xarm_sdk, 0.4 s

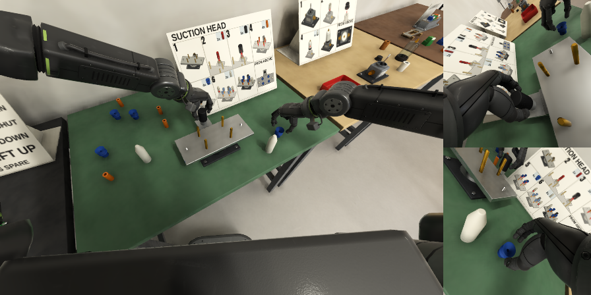R 495 -246 50, 0 0 -100, 73 68 0, 41, tips 13 12 104, 20 66 106, 5 67 105, -8 34 55, -18 33 50. L 540 35 91, -1 1 -100, -72 70 2, 37, tips 13 -15 104, 20 -64 105, 5 -64 105, -9 -34 54, -18 -34 48. Base. Camera 124 -7 507, 54 -3 -84, -7 -100 0
right.set_servo_cartesian([495.1, -246.1, 49.9, 179.9, 0.0, 132.7])
right.set_gripper_position(435)
right.move_thumb(12.7, 12.4, 104.4)
right.move_index(19.7, 66.0, 105.6)
right.move_middle(5.2, 66.5, 105.3)
right.move_ring(-8.5, 33.7, 55.5)
right.move_little(-18.3, 33.0, 50.1)
left.set_servo_cartesian([539.5, 34.7, 90.6, 179.1, 0.3, -134.2])
left.set_gripper_position(390)
left.move_thumb(13.2, -14.5, 104.4)
left.move_index(20.2, -64.4, 105.0)
left.move_middle(5.0, -63.8, 104.6)
left.move_ring(-8.6, -34.2, 54.4)
left.move_little(-18.5, -33.7, 48.3)
base.move(0.0, 0.0, 0.0)

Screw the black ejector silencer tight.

right.set_servo_cartesian([495.5, -245.2, 50.2, 179.9, 0.1, 132.7])
right.set_gripper_position(438)
right.move_thumb(12.8, 12.2, 104.4)
right.move_index(19.7, 66.2, 105.6)
right.move_middle(5.2, 66.6, 105.3)
right.move_ring(-8.5, 33.4, 55.7)
right.move_little(-17.8, 32.9, 49.4)
left.set_servo_cartesian([540.7, 33.5, 91.1, 179.8, 0.0, -85.9])
left.set_gripper_position(315)
left.move_thumb(12.2, -19.0, 104.4)
left.move_index(20.2, -60.4, 105.0)
left.move_middle(5.0, -60.3, 104.6)
left.move_ring(-8.2, -34.0, 55.1)
left.move_little(-18.0, -33.2, 49.8)
